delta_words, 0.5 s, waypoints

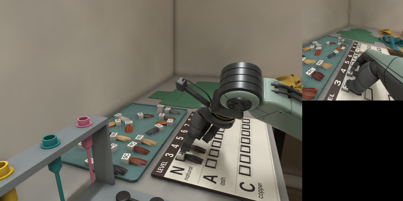R 94 301 517, -43 89 17, 44 4 90, 18, tips 19 30 148, 23 83 150, 8 52 90, -14 48 79. Base. Camera 1149, -1 32 95, 100 3 0

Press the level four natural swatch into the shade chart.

R left 32 up 18 away 21 tipnear 3 cw 1 tipright 1 open 5t500497500i495503500m500500500r500500500 B500500500
